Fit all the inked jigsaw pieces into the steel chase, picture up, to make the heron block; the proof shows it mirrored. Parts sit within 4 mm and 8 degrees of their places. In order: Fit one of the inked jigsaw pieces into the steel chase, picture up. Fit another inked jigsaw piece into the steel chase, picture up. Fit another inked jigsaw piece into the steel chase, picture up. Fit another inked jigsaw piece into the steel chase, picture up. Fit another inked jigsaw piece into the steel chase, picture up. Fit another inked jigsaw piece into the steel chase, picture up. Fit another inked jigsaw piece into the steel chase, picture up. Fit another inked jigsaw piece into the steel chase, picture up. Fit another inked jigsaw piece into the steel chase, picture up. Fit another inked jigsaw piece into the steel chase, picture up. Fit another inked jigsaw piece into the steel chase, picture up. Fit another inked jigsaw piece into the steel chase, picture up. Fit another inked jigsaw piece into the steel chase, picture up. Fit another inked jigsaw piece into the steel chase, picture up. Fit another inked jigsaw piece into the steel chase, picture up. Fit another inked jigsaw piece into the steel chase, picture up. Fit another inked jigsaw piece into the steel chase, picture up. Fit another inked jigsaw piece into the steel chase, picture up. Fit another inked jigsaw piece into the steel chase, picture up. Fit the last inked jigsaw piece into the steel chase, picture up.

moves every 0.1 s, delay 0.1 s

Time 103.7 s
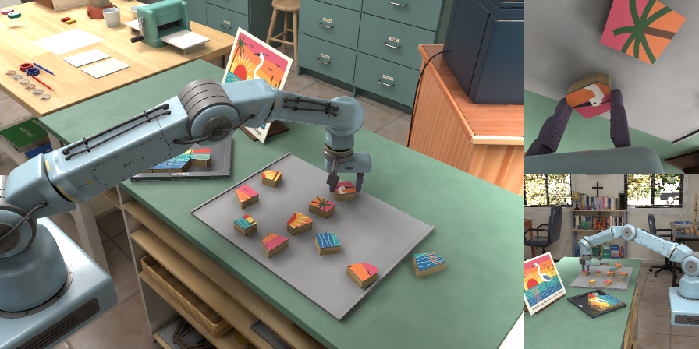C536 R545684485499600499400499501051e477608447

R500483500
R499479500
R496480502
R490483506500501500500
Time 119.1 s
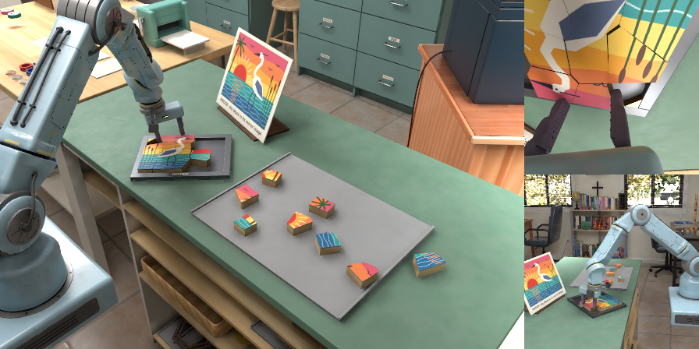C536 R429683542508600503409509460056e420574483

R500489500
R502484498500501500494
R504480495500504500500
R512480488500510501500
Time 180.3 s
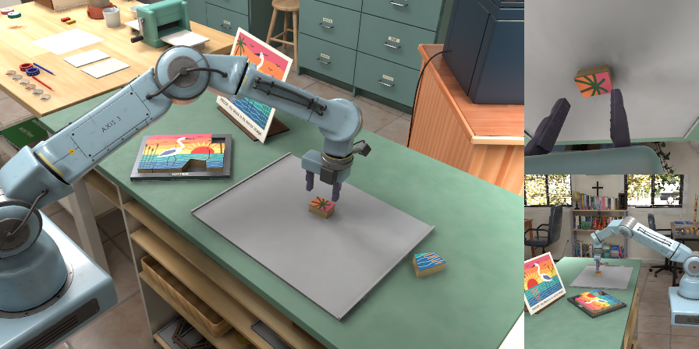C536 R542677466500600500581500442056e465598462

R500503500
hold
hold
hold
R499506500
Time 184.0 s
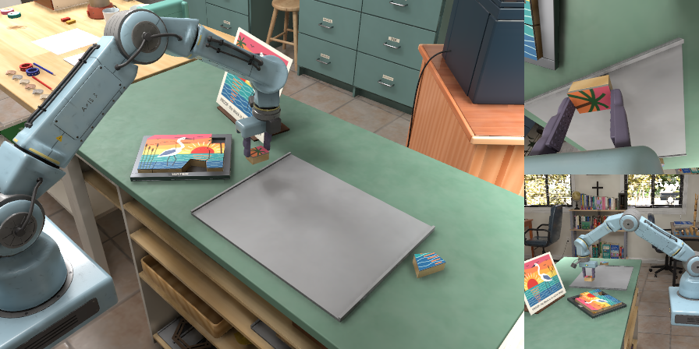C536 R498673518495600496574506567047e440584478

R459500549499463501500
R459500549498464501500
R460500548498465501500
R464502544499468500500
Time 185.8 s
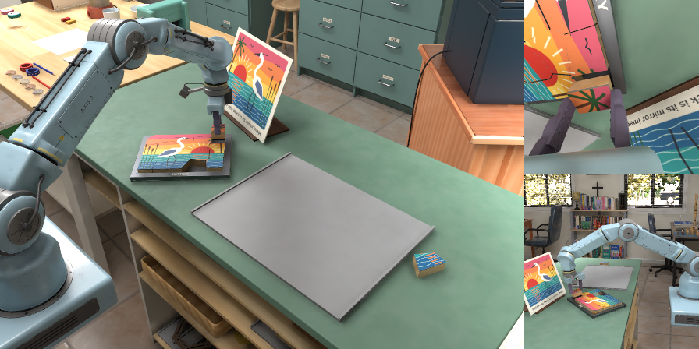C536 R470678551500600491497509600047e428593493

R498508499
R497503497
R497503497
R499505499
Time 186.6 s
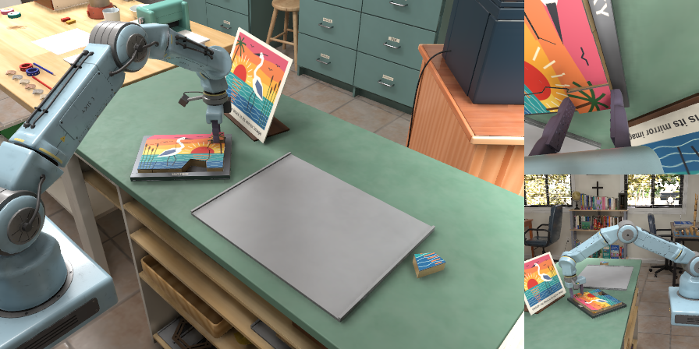C536 R469684550500600491497509600047e428595494

hold
hold
hold
R500500500500500500510
R500500500500500500505
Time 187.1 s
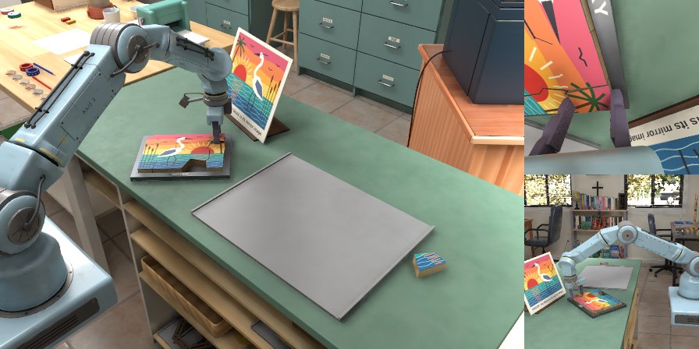C536 R469684550500600491497509600047e429595494

hold
hold
hold
hold
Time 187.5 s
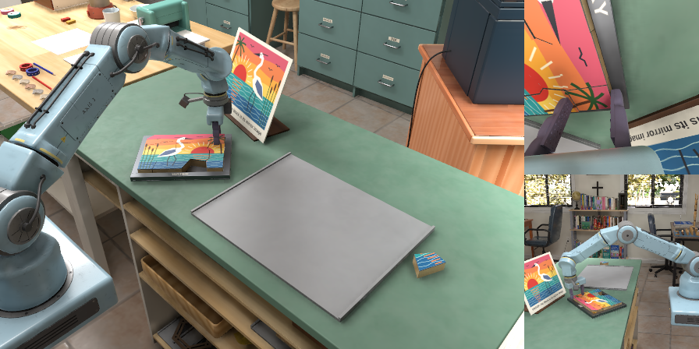C536 R469684550500600491497509600052e429595494

R500499500
R500497501
R500493501
R500489500
R501485498500501500497
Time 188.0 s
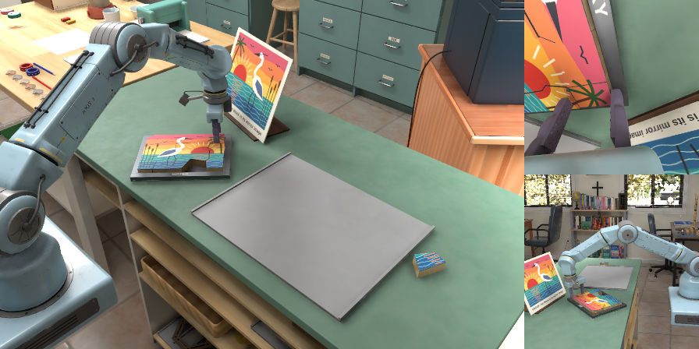C536 R469681550500600491497509600052e428594493

R504481495500503500500
R512482487501508501500
R522487476501515503500
R532493465501521504500
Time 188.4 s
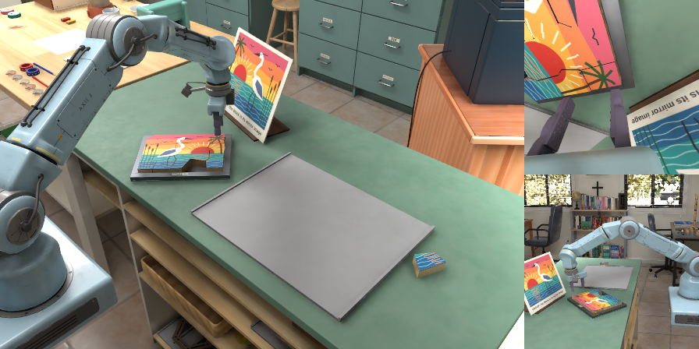C536 R474674544497600492510508599049e431589489

R537497459502525505500
R540499456503527505500
R542500454503528505500
R541501454503528504500
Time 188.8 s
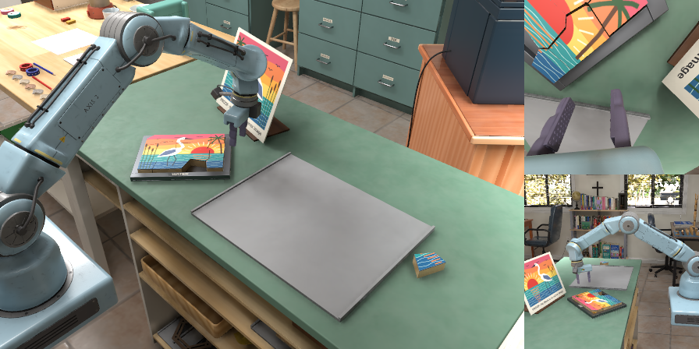C536 R492673525488599499548507588049e442586479

R541500454504529504500
R541499454505529503500
R541500454505528503500
R541500454505528502500
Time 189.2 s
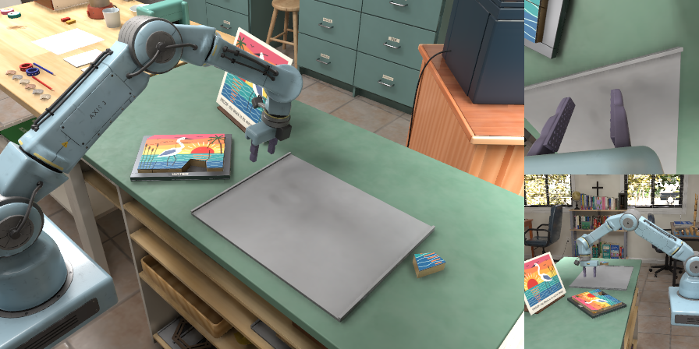C536 R510673505485598512580506559049e453585467

R542501454505528501500
R541500454505528501500
R540500455505528501500
R541500454506529500500
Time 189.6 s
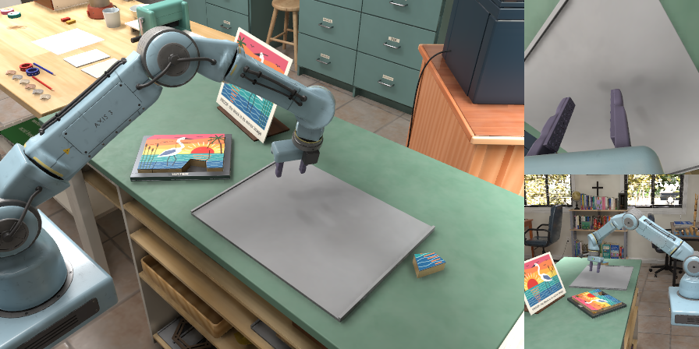C536 R528673485491597524598504520049e462586455

R541500454506528499500
R541500455505528498500
R541500455505528498500
R541500455505528498500
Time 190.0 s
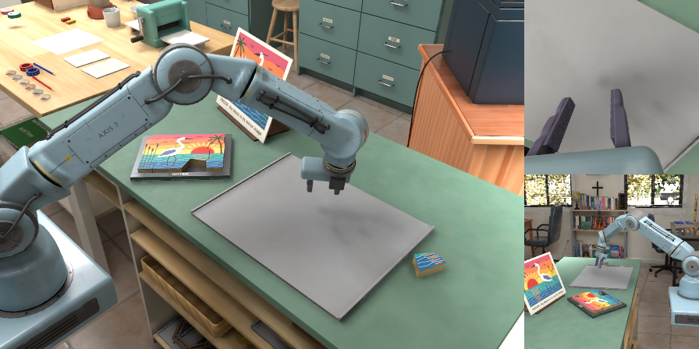C536 R547673465505594533597503477049e470590445

R541500454505529497500
R541500455504529496500
R541499455504528495500
R541500455503528495500
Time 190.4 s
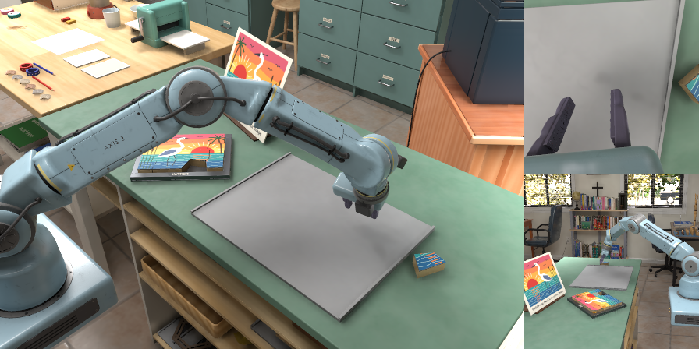C536 R565673445525591533578501437049e476597436

R541500455503529495500
R539502458503527495500
R535504462502524495500
R525507473501517496500
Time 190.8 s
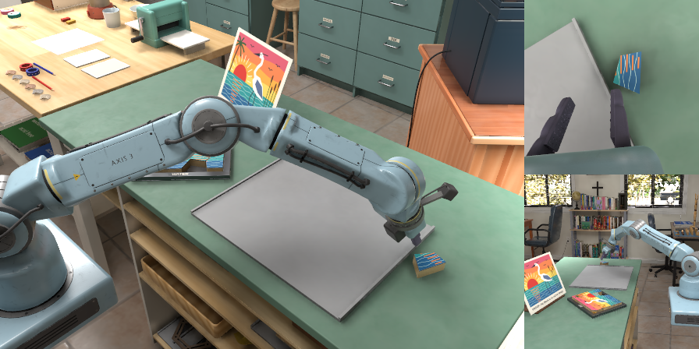C536 R582674426542588523547501412049e483609429

R515509484500510497500
R508509493500505499500
R503508499
R501506500
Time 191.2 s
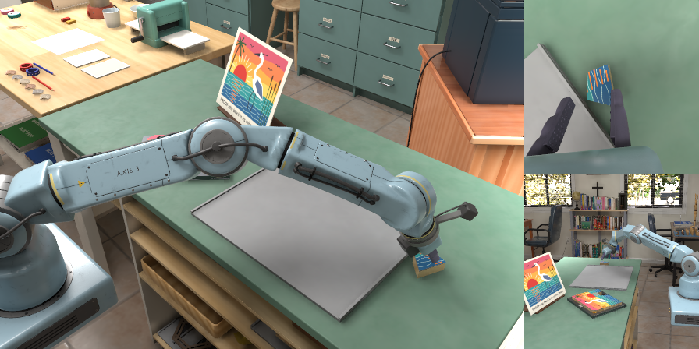C536 R587678422546587519537500407049e485615426

R500503500499500499500
hold
R499499501500500500500
hold
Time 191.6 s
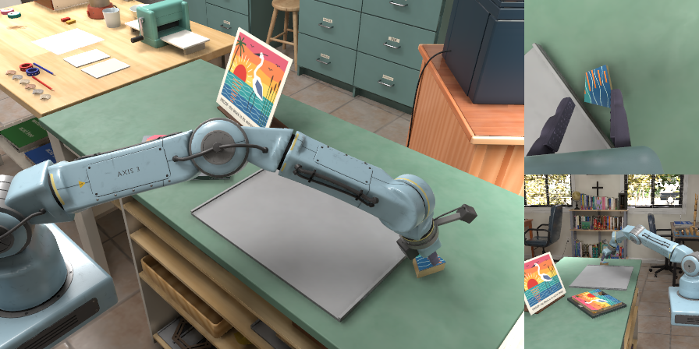C536 R587679422546587518537499407049e485614427

R500503501
R500509501
R500513500
R500512500
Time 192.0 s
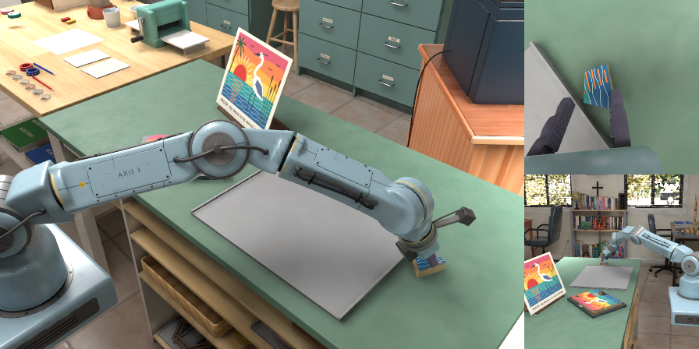C536 R586682422546587518537500407049e485616427

R500510500
R500507501
R500504501
R499502501
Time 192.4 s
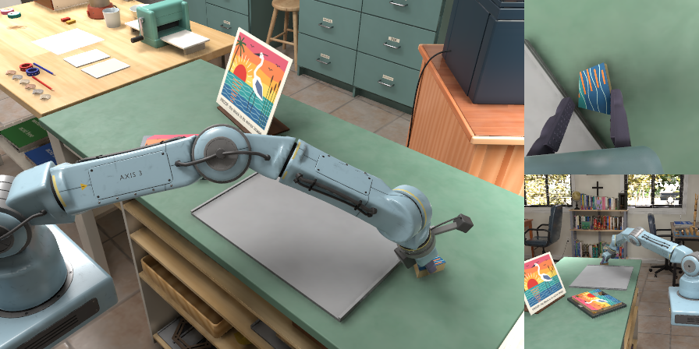C536 R586685422546587518537499407049e485618427

R499501501501500500487
hold
hold
hold
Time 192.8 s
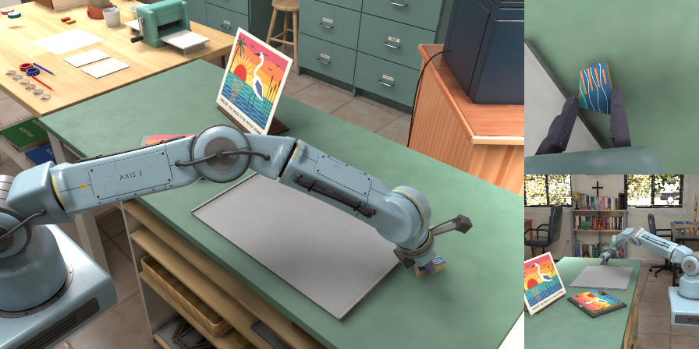C536 R586685422546587519537500407042e485617427

hold
R500500500500500500492
R500498500
R500493500
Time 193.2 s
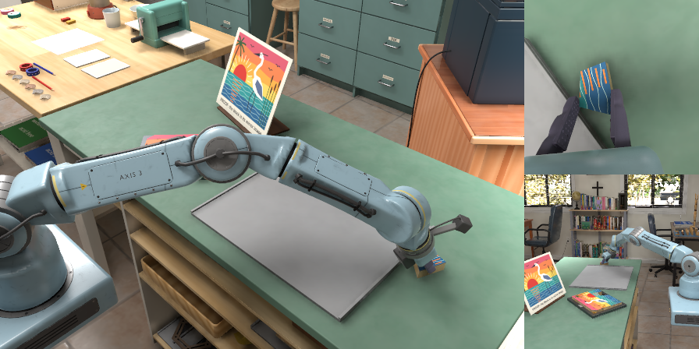C536 R586685422546587519537500407041e485617427

R500486500
R500480500
R498478497500501500500
R494480493501503501500
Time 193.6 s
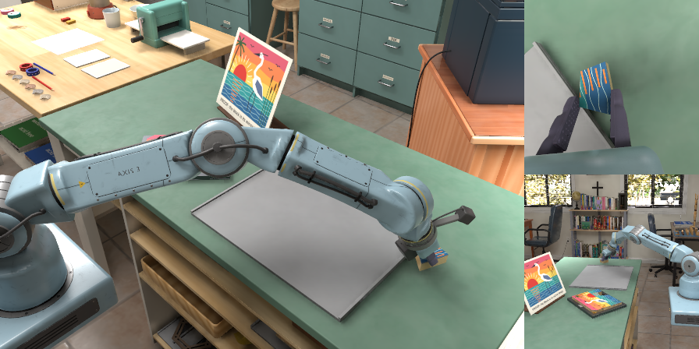C536 R586677422546587519537500407041e484613427

R486485483503507501500
R475491469506512502500
R468495459508515502500
R464499455508517502500
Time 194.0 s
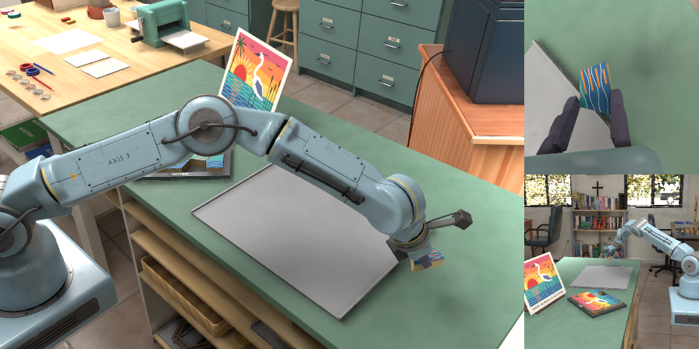C536 R576673410548586518521509403041e480599425

R467502460508516501500
R479503474505511501500
R490502486502506501500
R496501496
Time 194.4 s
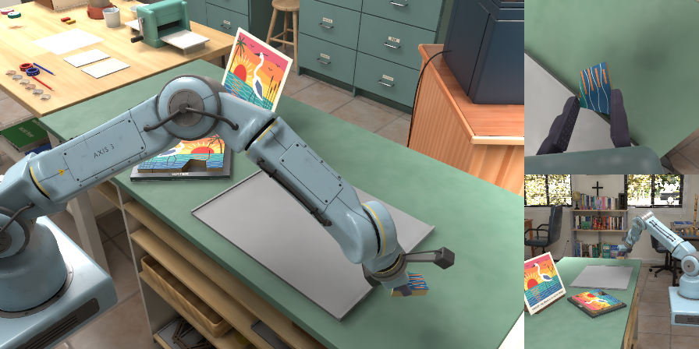C536 R567673397549586516504517401041e476591421

hold
hold
hold
B500501500
B501505500
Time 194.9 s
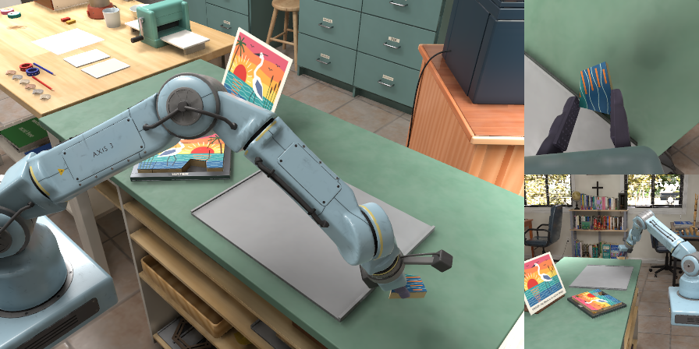C536 R566674397549586516503516401041e476591421

B501512500
B500519500
B500526500
B501532500
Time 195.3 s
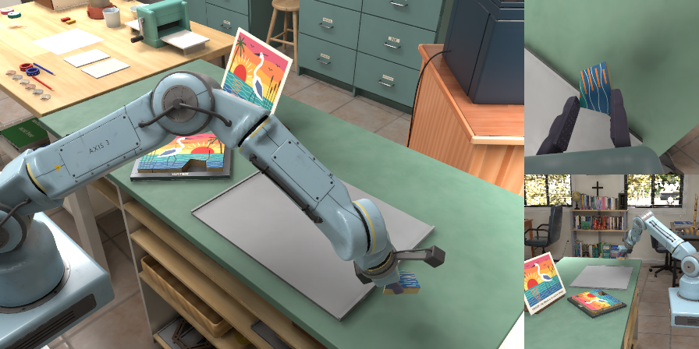C536 R561674402549586516503517401041e470591426

B501538501
B500543501
B501548500
B502553500
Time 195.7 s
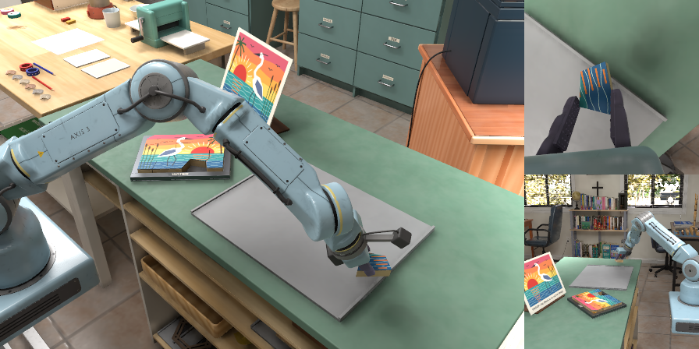C536 R549674414549586516504517401041e457591439

B501558501
R500499500 B501561501
B502563500
B502566500
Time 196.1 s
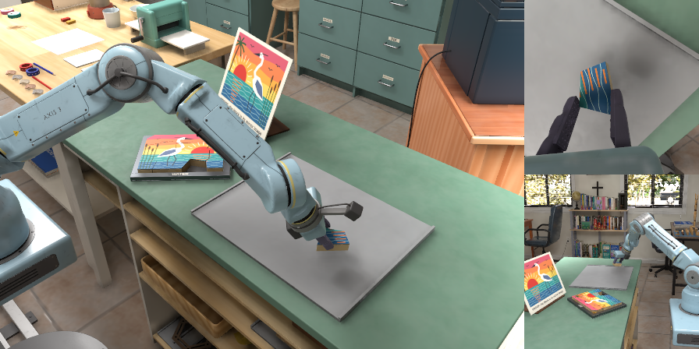C536 R528674435549586516504516401041e438591458

B501568501
B501569501
B502569500
B502568500
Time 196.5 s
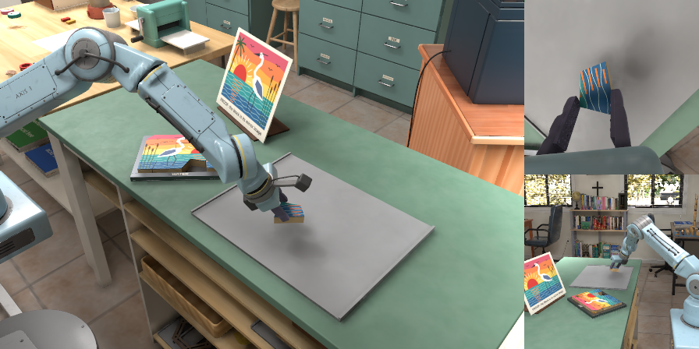C536 R509673454549585516504516401041e416591480

B502568501
B501566501
B501563500
B502560500
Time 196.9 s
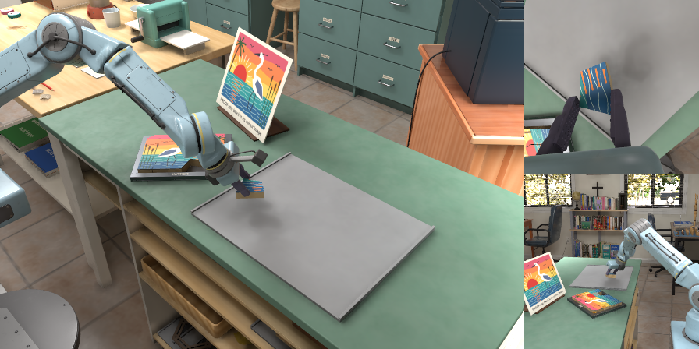C536 R488674475549586516504516401041e395591500

B502557501
B501553501
B501548500
B502543500
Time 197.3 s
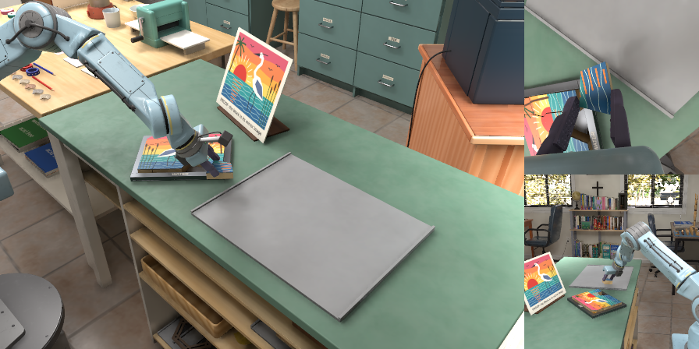C536 R470674492549586516504516401041e378591517

B501536501
B500530501
B501524500
B501518500
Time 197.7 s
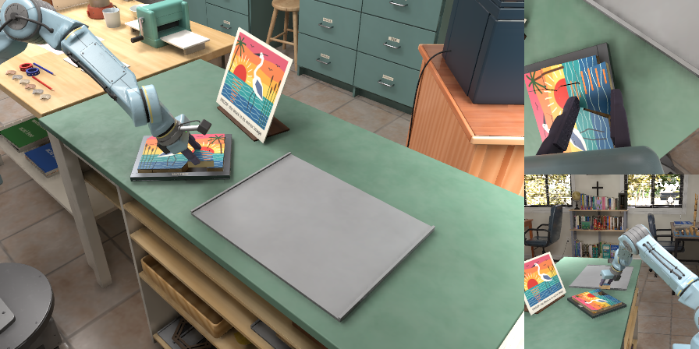C536 R459673503549586516504516401041e368591527

B500511500
hold
hold
hold
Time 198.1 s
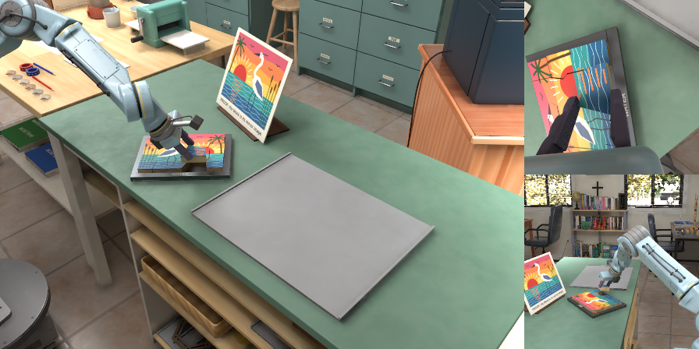C536 R457674506549586516504516401041e366591529

hold
R500500500
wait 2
R519498488495500500500
R537496476491500499500
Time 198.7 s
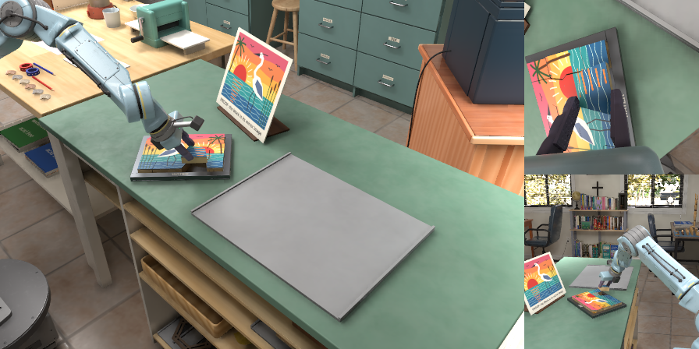C536 R458673505549586516504516401041e368594528

R541500474491500499500
R536501477491500498500
R528503482493500498500
R514502491496500499500
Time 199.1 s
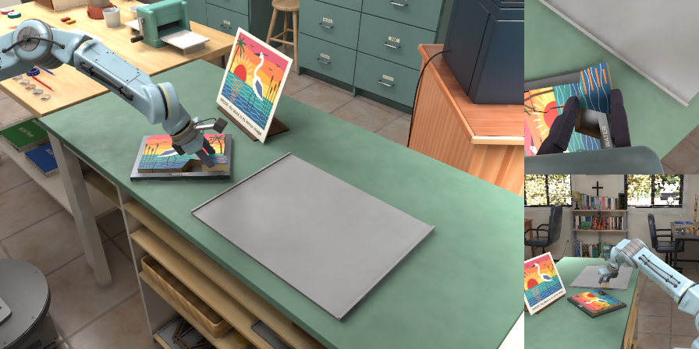C536 R474674495550586504505502400041e375611522

hold
hold
hold
hold
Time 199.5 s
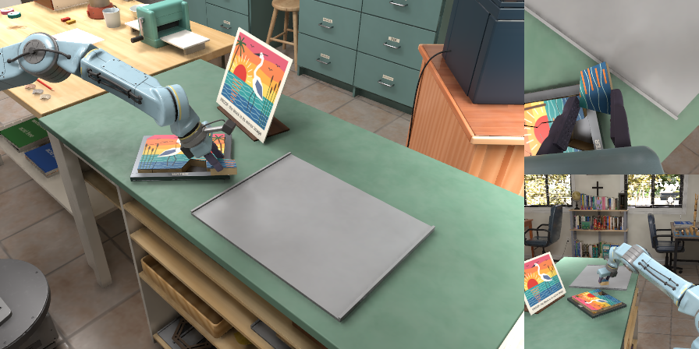C536 R476674494551586502505500400041e376613522

B500499500
B500493500
B499480500
B499465500
B499453501
